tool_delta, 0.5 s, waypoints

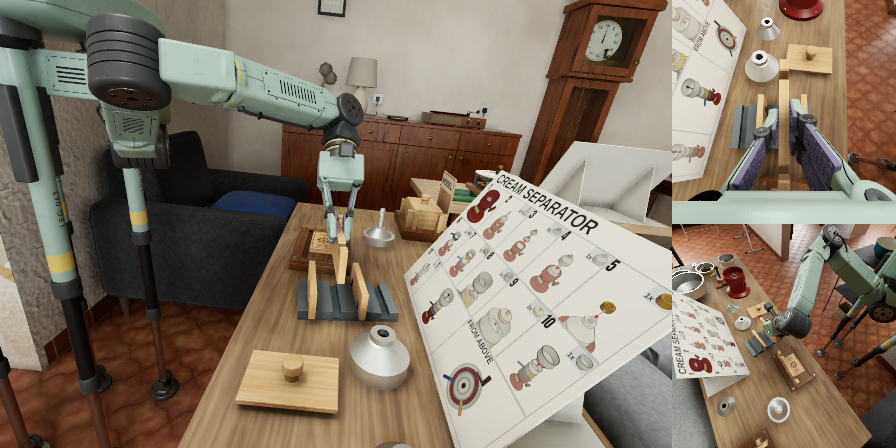R 28 225 535, 6 77 -64, -100 0 -9, 11. Base. Camera 368, 4 37 93, 99 -10 0

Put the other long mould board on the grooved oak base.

R392533394493501509489 B500500500
